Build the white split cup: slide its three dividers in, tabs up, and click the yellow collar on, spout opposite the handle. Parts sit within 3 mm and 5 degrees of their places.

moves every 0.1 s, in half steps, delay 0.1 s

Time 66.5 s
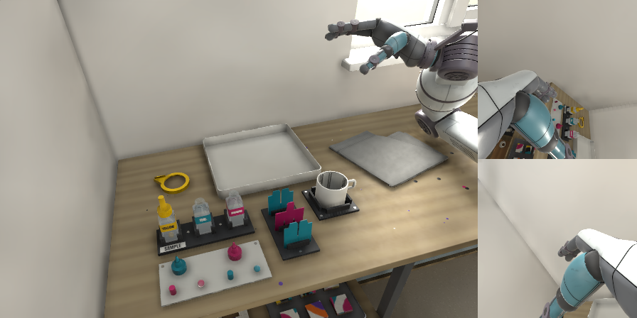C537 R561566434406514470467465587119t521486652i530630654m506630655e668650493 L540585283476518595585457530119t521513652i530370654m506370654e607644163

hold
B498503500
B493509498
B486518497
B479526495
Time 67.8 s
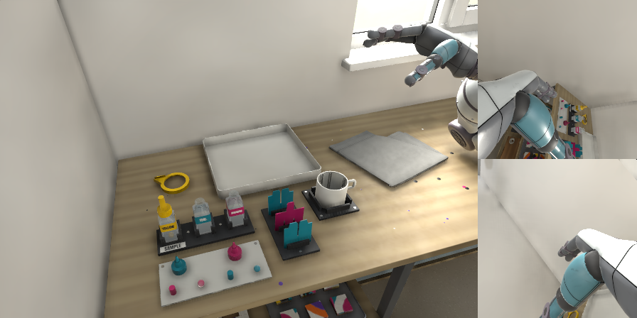C537 R578565415405514473469464588119t521486652i530630654m506630655e686650472 L553585264478518596586457528119t521513652i530370654m506370654e617644143

hold
hold
hold
hold
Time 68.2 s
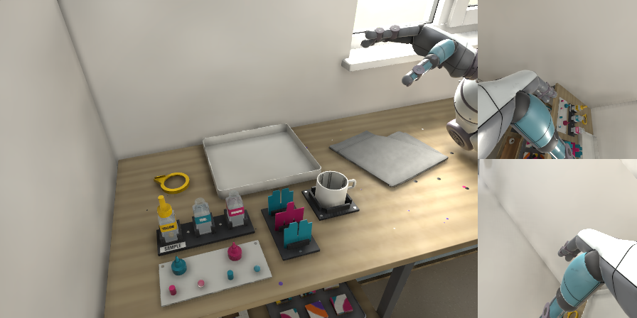C537 R578565416405514472469464588119t521486652i530630654m506630655e685650472 L552585265478518596586457528119t521513652i530370654m506370654e616644144

hold
hold
Ri499500500m500492500
Ri496500500m500468494
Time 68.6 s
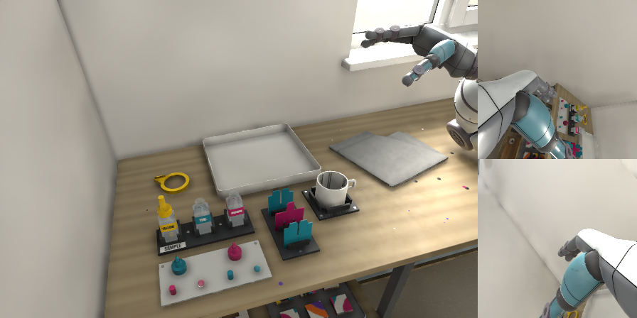C537 R578566416405514472469464588119t521486652i530630654m506630655e685650472 L552585265478518596586457528119t521513652i530370654m506370654e616644144

Ri493500499m501438471
Ri493500499m502436445
Rm502461452
Rm502487473
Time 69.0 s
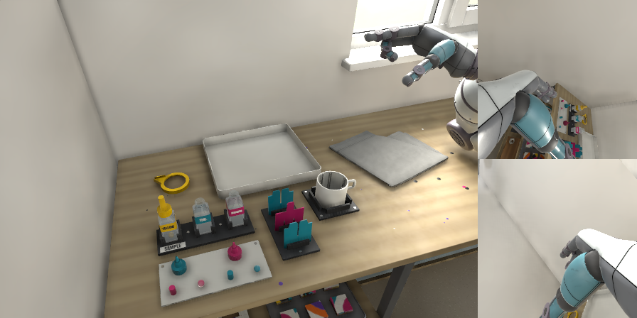C537 R578566416405514472469465588088t521486652i523629653m507560613e685650472 L552585265478518596586457528119t521513652i530370654m506370654e616644144

Rm501497491
Rm501499493
Ri500498501
R486498497500502497500t500504501i500489502m500500497
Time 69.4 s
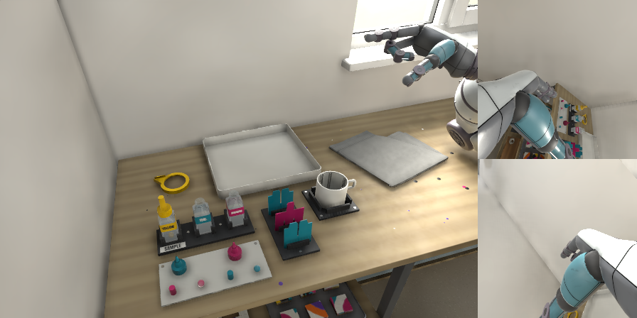C537 R578566416405514472469464588085t521486652i522629653m509555595e685650472 L552585265478518596586457528119t521513652i530370654m506370654e616644144

R464494490497504494500t500507502i500486502
R450492486498504491500t500510501i500486501
R450496486496506490500t500510501i500489500
R452500489495506488500t500511500i500490500e567328485
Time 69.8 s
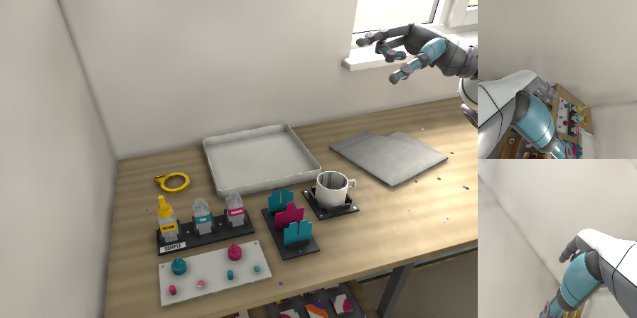C537 R570565414405518474470467589069t522495654i522614655m509555593e692634474 L552585265478518596586457528119t521513652i530370654m506370654e616644144

R452502487495506488500t500510500i500489500e545340475
R446510482493506487500t500509500i500489500e521344464
R439520475494508484500t500509500i500489500
R436526469492510480500t500509500i500489500
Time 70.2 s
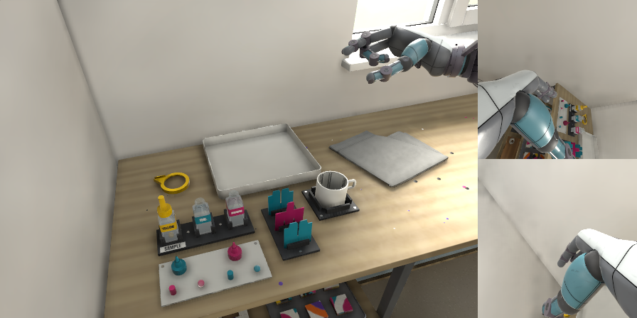C537 R560566412406525478472473592050t522507654i522600655m509555593e702601469 L552585266478518596586457528119t521513652i530370654m506370654e616644144

R438544462490512477500t500509500i501489500
R444564456487516474500t500509500
R457586453486516472500t500510500i501494500
R472592452486516472500t500510500i500496500
